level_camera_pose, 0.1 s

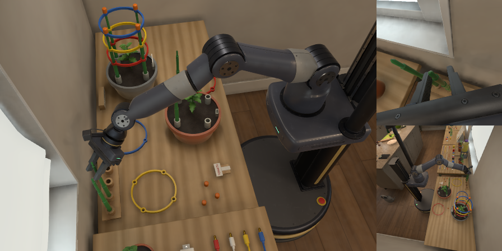R -313 968 477, -51 72 -47, -68 0 74, 32. Base. Camera 1213, -1 83 56, 100 1 0
R422742369449572453432500574032 B500500500

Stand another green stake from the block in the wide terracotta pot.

R422742369449572453432500574000
